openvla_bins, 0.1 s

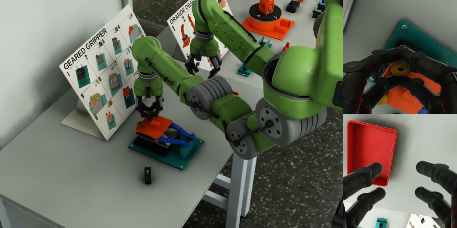R 110 -141 1863, 0 74 67, -96 -17 20, 39, tips 18 -28 147, 18 27 147, -18 27 147, -18 -27 147. L -72 -5 1783, 0 74 67, 100 -1 1, 0, tips 19 5 145, 18 -4 145, -18 -3 145, -18 3 145. Base. Camera 2130, 0 -74 -67

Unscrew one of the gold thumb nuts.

128 128 128 128 128 128 80 128 128 128 128 128 128 128 128 128 128 128 128 128 128 128 128 128 128 0 128 128 128 128 129 128 128 128 128 128 127 129 128 128 128
